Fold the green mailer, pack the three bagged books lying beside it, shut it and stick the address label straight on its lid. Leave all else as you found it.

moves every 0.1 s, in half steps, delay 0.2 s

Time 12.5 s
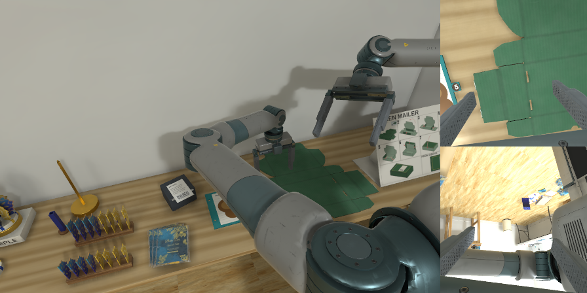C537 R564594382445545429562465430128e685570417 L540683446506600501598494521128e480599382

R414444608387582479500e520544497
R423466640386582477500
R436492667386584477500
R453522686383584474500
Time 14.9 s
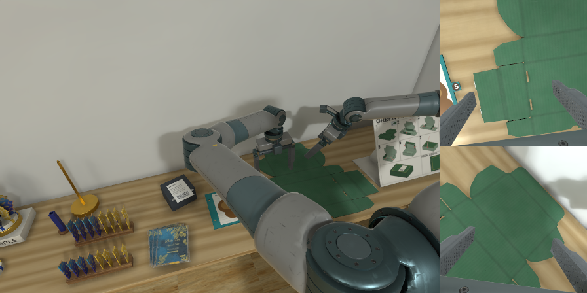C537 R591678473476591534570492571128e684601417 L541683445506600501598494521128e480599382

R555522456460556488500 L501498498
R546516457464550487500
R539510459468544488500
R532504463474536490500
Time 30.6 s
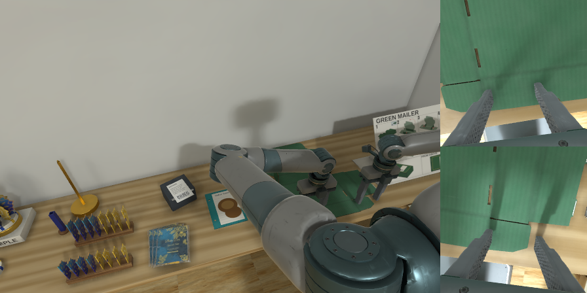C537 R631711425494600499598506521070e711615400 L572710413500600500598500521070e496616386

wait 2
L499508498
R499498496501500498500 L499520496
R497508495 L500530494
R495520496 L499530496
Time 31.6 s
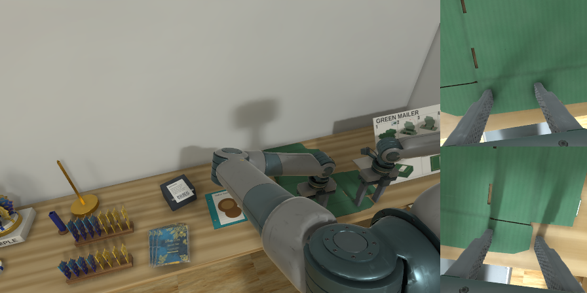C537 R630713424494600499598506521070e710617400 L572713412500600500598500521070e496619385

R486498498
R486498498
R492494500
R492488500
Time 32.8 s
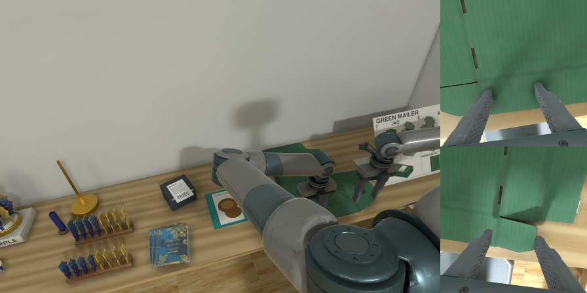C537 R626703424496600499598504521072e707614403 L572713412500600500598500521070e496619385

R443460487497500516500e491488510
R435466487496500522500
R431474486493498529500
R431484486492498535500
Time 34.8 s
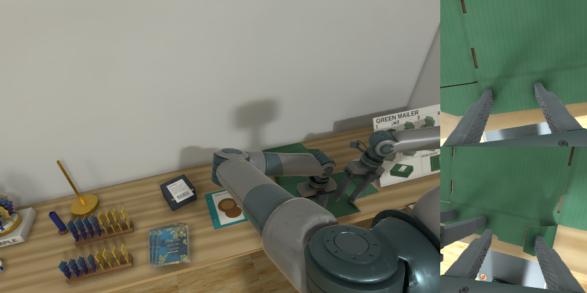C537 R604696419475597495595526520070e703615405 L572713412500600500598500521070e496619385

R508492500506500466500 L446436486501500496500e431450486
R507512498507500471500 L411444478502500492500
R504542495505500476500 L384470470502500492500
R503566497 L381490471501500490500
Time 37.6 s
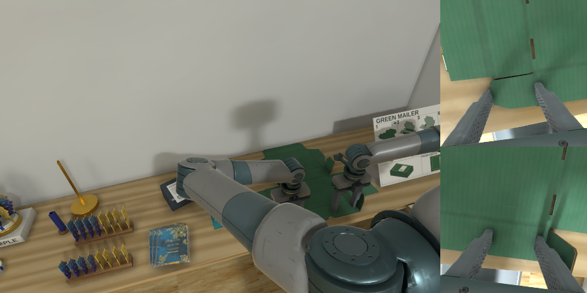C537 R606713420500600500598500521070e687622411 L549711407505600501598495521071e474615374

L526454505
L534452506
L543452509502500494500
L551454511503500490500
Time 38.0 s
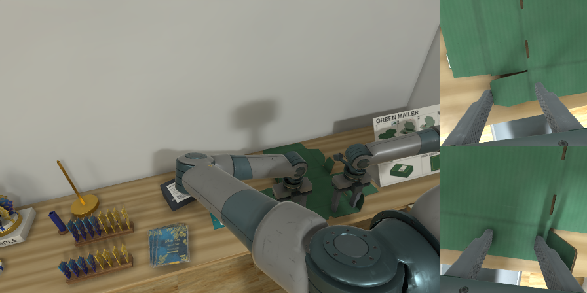C537 R606713420500600500598500521070e687622411 L552703408505600501598495521071e474612376

L559460511503500484500e508490509
L565466513505502476500e503496503
L567476513507502469500
L567486513508500465500
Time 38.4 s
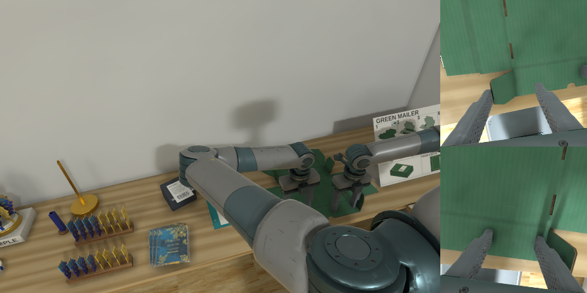C537 R606713420500600500598500521070e687622411 L559696409510600502597490521071e476608378

L563498514507500461500
L557510513507500461500
L547524510508500465500
L537538509507500471500
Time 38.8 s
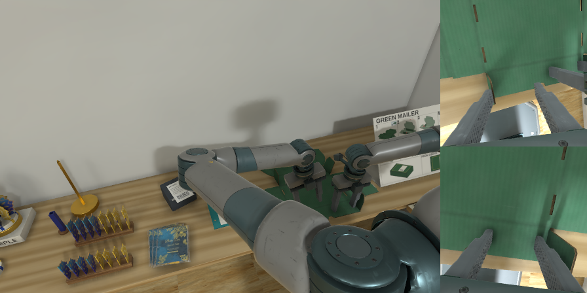C537 R606713420500600500598500521070e686622411 L571694412531595507593469519070e474612376

L526544505506500479500
L514550502
L506552500
L504544501
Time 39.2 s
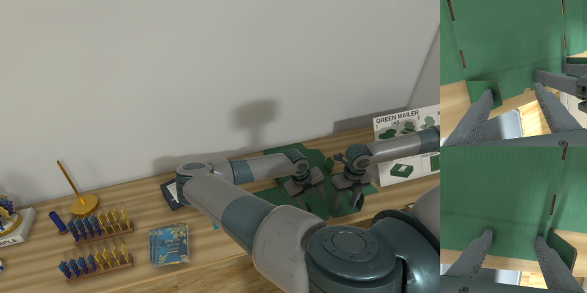C537 R606713420500600500598500521070e687622411 L575702413541591509589458518070e473621371

L504534501
L504518501499500502500
L496484499496500513500e514474523
L487446496495500526500e526438545
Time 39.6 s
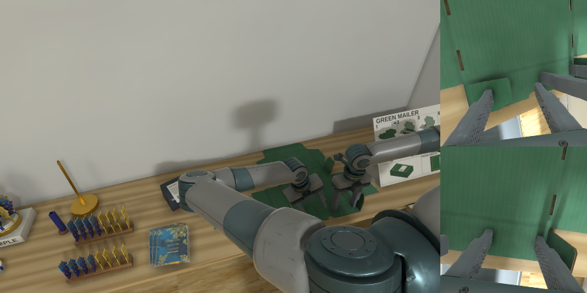C537 R606713420500600500598500521070e686622411 L576707413541591509589458518070e474625370

L484416497492500535500
R501518498 L477410500491500539500
R500494500 L446432513493500531500
R500468506 L410462530495500524500
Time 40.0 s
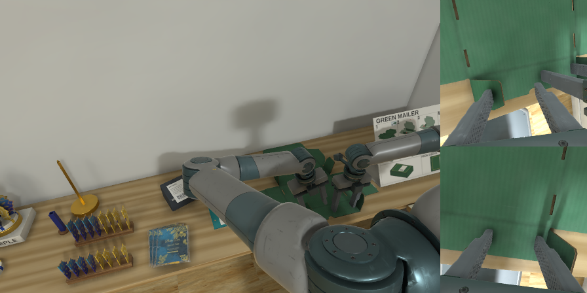C537 R606713420500600500598500521070e686622411 L573695413523597505595476520070e479614378

R493458529 L379484542495500515500
R486458554 L368490544497500512500e446468471
R483474572 L366494544497500510500e448472470
R482486582 L366496544499500510500e454474472
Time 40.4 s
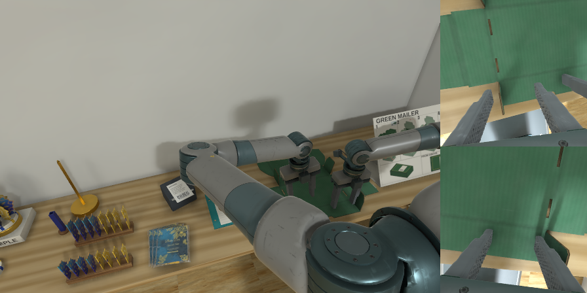C537 R605709424500600500598500521070e686619412 L556692419514599503597485521070e474606377

R481492586 L367502546499500512500
R480494588 L374512544499500512500
R481496586e451492517 L405548532
R481498584e449492516 L442584518
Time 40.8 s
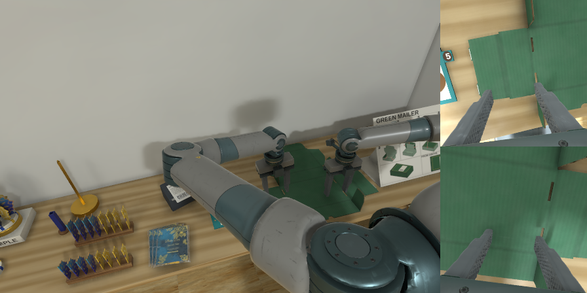C537 R602707440500600499598500521070e680617414 L532692428508600502598492520070e466602372

R485506579 L473602507
R487516567 L491594502501500502500
R491516545 L498562499
hold
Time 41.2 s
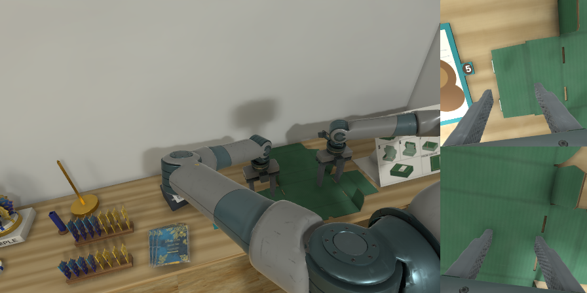C537 R599708452500600499598500521070e673616417 L527706430507600501598493520070e467610371

hold
hold
hold
hold
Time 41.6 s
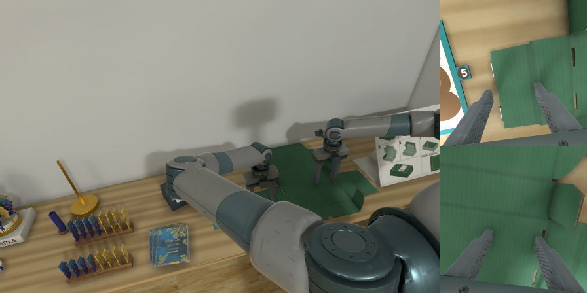C537 R598709455500600500598500521070e670617417 L527710430506600502598494520070e468612371

hold
hold
R502500499 L502498499
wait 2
R502498499
hold
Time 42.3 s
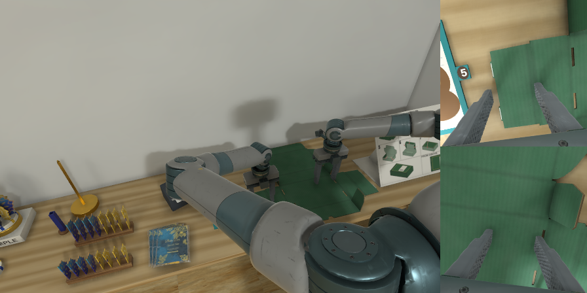C537 R599710455500600500598500521070e671617417 L527710430506600502598494520070e468612371

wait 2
R501510498
R500522500 L501502498
R501530498500498500500 L501512498500498500500
R499530498 L502522499
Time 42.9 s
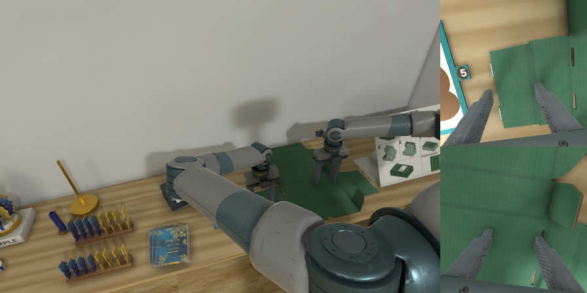C537 R599710455500600500598500521070e670618417 L527710430506600502598494520070e468612371

R501526498 L504520499
R501522498 L506512500e514504510
L510504503
L514502502
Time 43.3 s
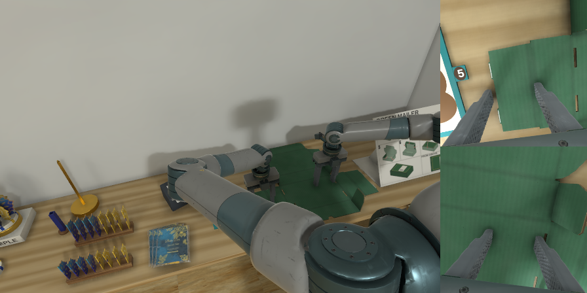C537 R598713455500600500598500521070e669619416 L528713430506600502598494521070e469614371

L516502503
L516500503
L512496501
L510492503
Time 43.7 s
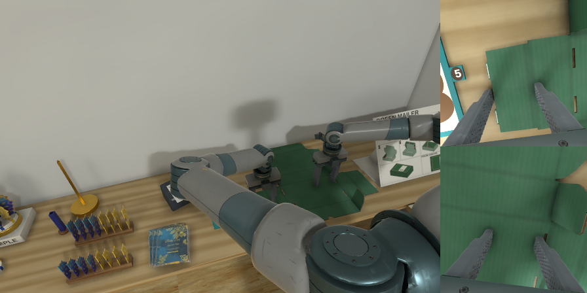C537 R598713455500600500598500521070e669620416 L529713430505600501598495521071e471613373

L510486501
R501522498 L510480501
L512474501
L516470503
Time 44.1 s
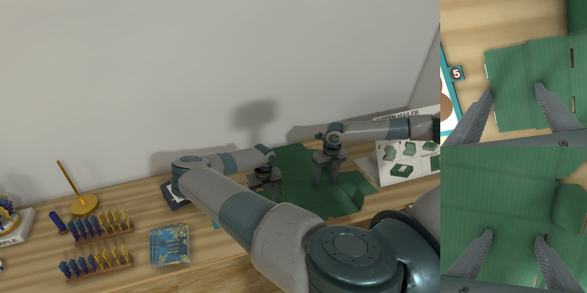C537 R598713455500600500598500521070e669620416 L529712430505600501598495521071e471613373

L520466504
L526464505
L531462507
L538464507
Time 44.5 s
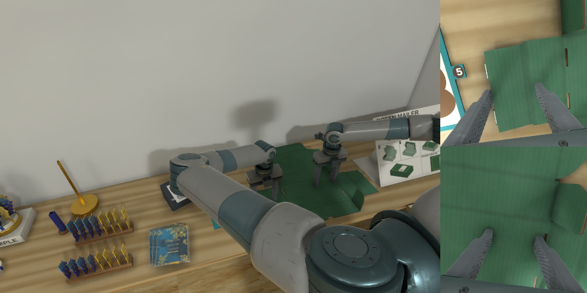C537 R598713455500600500598500521070e669620416 L530707430505600501598495522072e470610373

L539468507
L539474507
L518492503
L490512497
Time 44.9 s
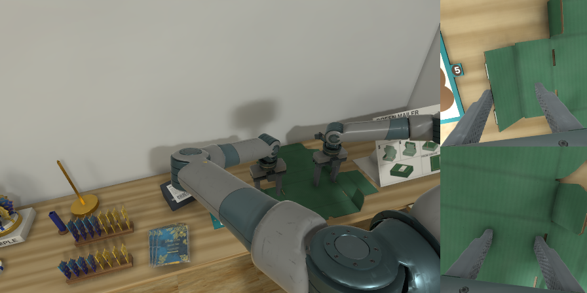C537 R598713455500600500598500521070e669620416 L535701431504600501598496522071e472607376

L465532492
L455542491e477516479
L463552491
L474552495
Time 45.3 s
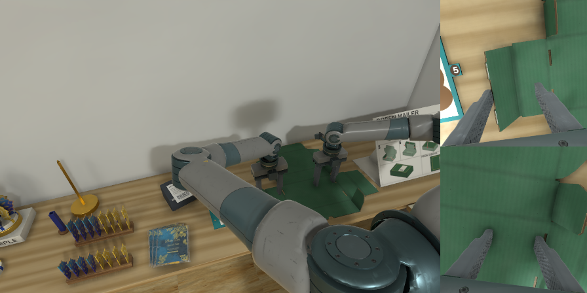C537 R598713455500600500598500521070e669620416 L531704430505600502598494521070e470609373

L501530498
L524498505
L543470510
L552460513
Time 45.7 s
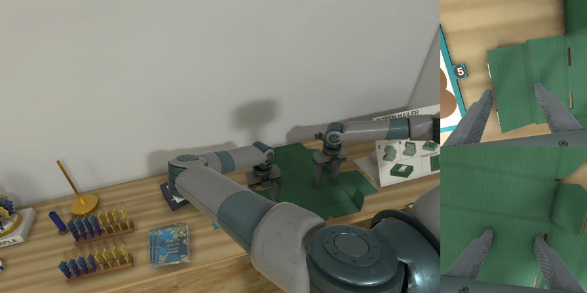C537 R598713455500600500598500521070e669620416 L530710430506600502598494521070e470612372

L566476515
L573504515
L559538511
L538556507
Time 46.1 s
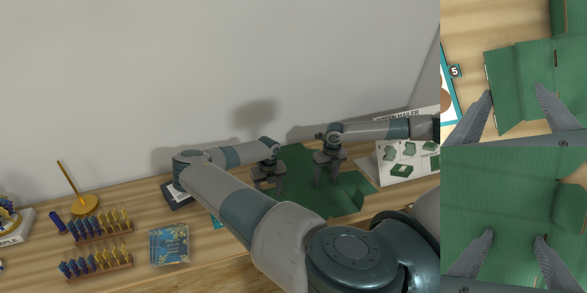C537 R598713455500600500598500522070e669620416 L537705432505600501598495521070e475610377

L522546504e525526507
L518528503
L516510503
L512498503
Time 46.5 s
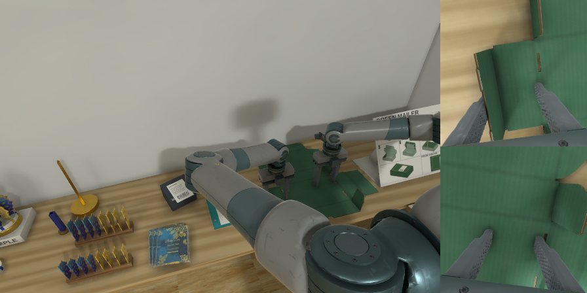C537 R598713455500600500598500522070e669620416 L543713433506600501598494521070e480615379

L508488502
L508478502
L510470503
L512464503
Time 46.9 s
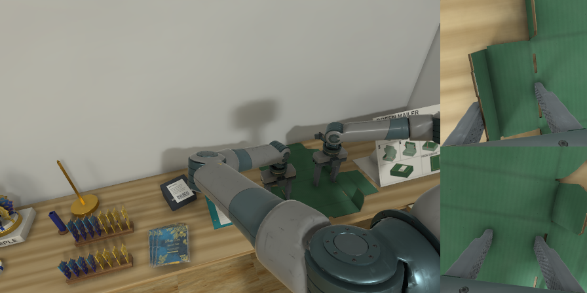C537 R598713455500600500598500522070e669620416 L544712433506600502598494521071e481614379

L517458505
L522456504
L527456506
L531458507501500498500
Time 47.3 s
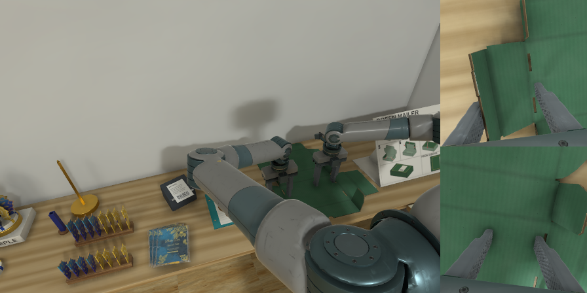C537 R598713455500600500598500522070e669620416 L546706433506600502597494521070e481611380

L537464509499500496500
L541468510
L545472511500500494500e523488515
L539480509
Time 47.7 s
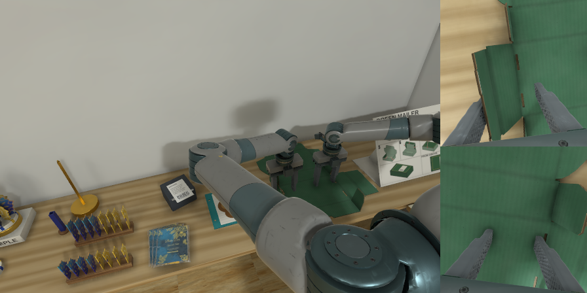C537 R598713455500600500598500522070e669620416 L552699435508600502597492521070e483609382

L510494503
L474508495499500502500
L449520489
L437520486501500504500
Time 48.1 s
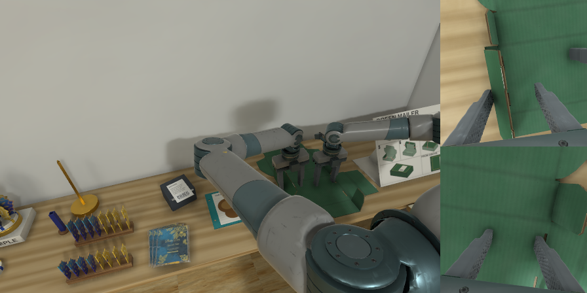C537 R598713455500600500598500522070e669619416 L555697436509600502597491521070e485608383

L432492484499500504500
L429452485499500504500e447462476
R501518498 L448410491e455438485
R501516498 L471394493499504502500
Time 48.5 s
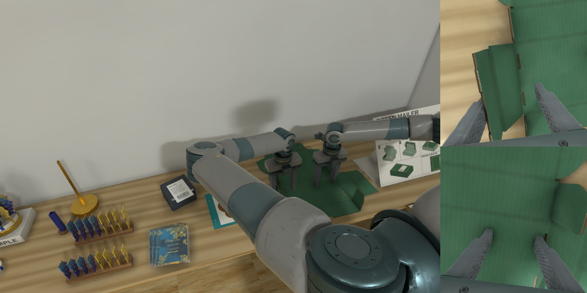C537 R598713455500600500598500522070e669620416 L546698433507600502597493521070e477606379

R491514495 L491416502499516502500
R479514494 L496454505499532502500
R460514488 L498486508499542502500
R442516483 L498498508499548502500
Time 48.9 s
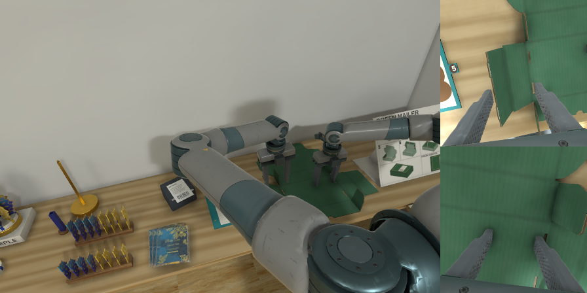C537 R598713455500600500598500521069e669620416 L540683433506600502598494516070e473597378

R433514480e441510503 L497500510501548502500
R500498500 L501498496500488500500
hold
hold
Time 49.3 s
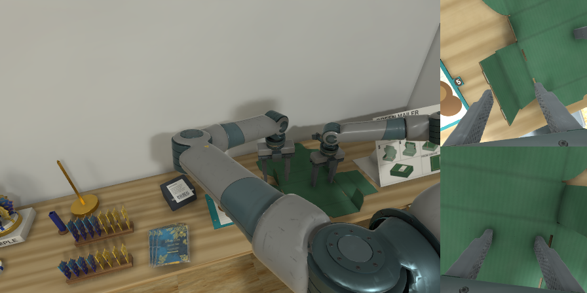C537 R596713455500600500598500522070e667620417 L540682434505600500600495492070e474597379

hold
hold
R502488499 L485500494502492486480
R502476499 L469504491504488474500
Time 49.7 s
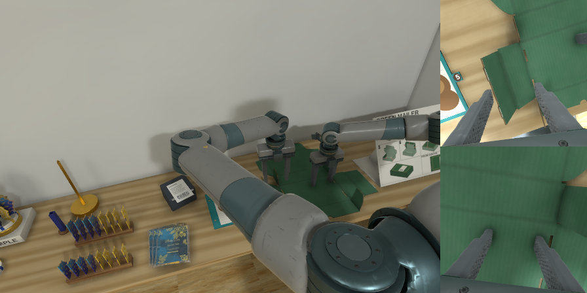C537 R595713455500600500598500522070e667620417 L540682434506600501600494505070e473597378

R503466497 L453504488504482464500
R504462495 L451504488505482462500
R519466491 L455508489506482460500e427534422
R537468488 L463516491506482464500
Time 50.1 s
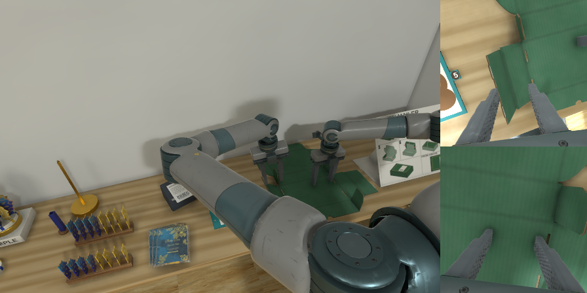C537 R596709455500600500598500521070e669618417 L534683432522597504596477513050e462602368

R555476485 L483534495505488474500
R564480481 L504550499
R570486481 L522560504502498494500
R568488480499502502500 L527562506
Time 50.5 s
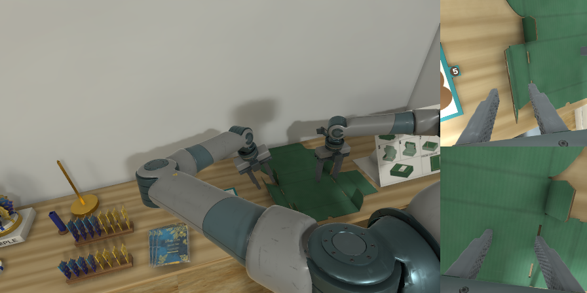C537 R602705453500600500598500521070e677615416 L530687431537592508590462519050e454608359

R550492486 L520544502
L511522499
hold
L501500498
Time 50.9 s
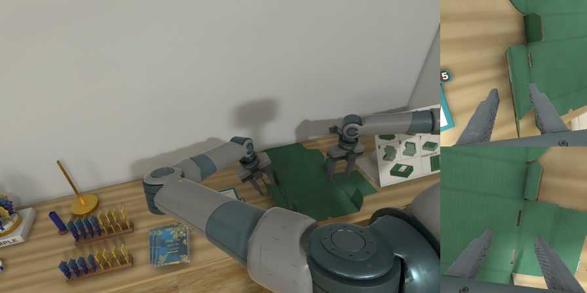C537 R612703451499600500598501521070e686614413 L534696432539592509590460520050e457613360

hold
hold
L501498498500500500460
L501498498500500500460
